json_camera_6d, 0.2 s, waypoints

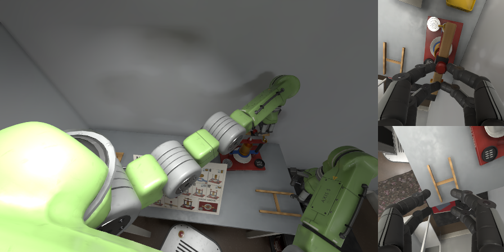R 437 261 584, 0 64 77, 39 -71 59, 34, tips 18 -25 147, 18 25 147, -18 26 147, -18 -25 147. L 342 20 718, 1 64 77, -16 -76 63, 15, tips 18 15 146, 18 -16 146, -18 -7 143, -18 6 143. Base. Head 28 50. Camera 856, 0 -64 -77
{"right": {"position": [0.437, 0.261, 0.584], "rotation": [-0.920, -0.300, 0.251, 0.391, -0.707, 0.590], "gripper": 0.034, "thumb": [0.018, -0.025, 0.147], "index": [0.018, 0.025, 0.147], "middle": [-0.018, 0.026, 0.147], "ring": [-0.018, -0.025, 0.147]}, "left": {"position": [0.342, 0.020, 0.718], "rotation": [-0.988, 0.126, -0.093, -0.156, -0.757, 0.634], "gripper": 0.015, "thumb": [0.018, 0.015, 0.146], "index": [0.018, -0.016, 0.146], "middle": [-0.018, -0.007, 0.143], "ring": [-0.018, 0.006, 0.143]}, "base": [0.000, 0.000, 0.000], "head": [0.488, 0.875]}

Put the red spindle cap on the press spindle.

{"right": {"position": [0.436, 0.261, 0.584], "rotation": [-0.920, -0.299, 0.253, 0.391, -0.707, 0.590], "gripper": 0.034, "thumb": [0.018, -0.025, 0.147], "index": [0.018, 0.025, 0.147], "middle": [-0.018, 0.025, 0.147], "ring": [-0.018, -0.025, 0.147]}, "left": {"position": [0.342, 0.017, 0.715], "rotation": [-0.988, 0.126, -0.094, -0.157, -0.757, 0.634], "gripper": 0.016, "thumb": [0.019, 0.016, 0.146], "index": [0.018, -0.016, 0.146], "middle": [-0.018, -0.007, 0.143], "ring": [-0.018, 0.007, 0.143]}, "base": [0.000, 0.000, 0.000], "head": [0.486, 0.875]}
